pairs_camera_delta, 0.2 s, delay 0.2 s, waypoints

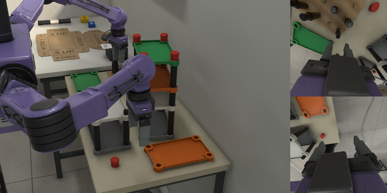R -20 109 1039, -1 87 49, 32 46 -83, 94. L -129 -183 1667, -1 88 48, 64 37 -67, 38. Base. Camera 821, 1 -87 -49

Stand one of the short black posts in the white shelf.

R: position x=+0 y=+0 z=+0 | L: position x=+3 y=-1 z=+10 rotation rx=+0.5 ry=+1.0 rz=+0.3 | base forward=+0 left=+0 turn_left=+0.0
